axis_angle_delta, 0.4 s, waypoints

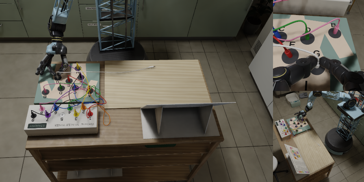R 678 -463 860, 72 -15 -68, -16 -99 4, 1, tips 0 -14 175, 30 100 175, 0 10 178, -30 95 176. Base. Camera 1691 -246 1970, -58 16 -80, 19 98 6

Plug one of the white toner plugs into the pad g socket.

position: 0.0 0.0 -0.1; rotation: -0.01 1.00 0.08 0.2; gripper: 2.1; thumb: 0.0 -1.0 0.1; index: 0.0 2.5 -1.7; middle: 0.0 1.2 0.1; ring: 0.0 2.6 -1.6
base: 0.0 0.0 0.0
